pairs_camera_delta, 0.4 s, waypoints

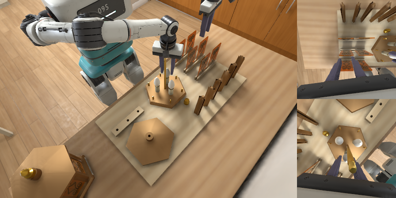R 96 -145 845, 8 51 86, -95 -22 22, 40. L 290 -349 848, 8 51 86, -62 70 -36, 40. Base. Camera 781, -8 -51 -85

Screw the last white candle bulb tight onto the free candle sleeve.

R: position x=-5 y=+1 z=+0 rotation rx=-4.3 ry=-26.3 rz=-43.7 | L: position x=+0 y=+0 z=+0 | base forward=+0 left=+0 turn_left=+0.0
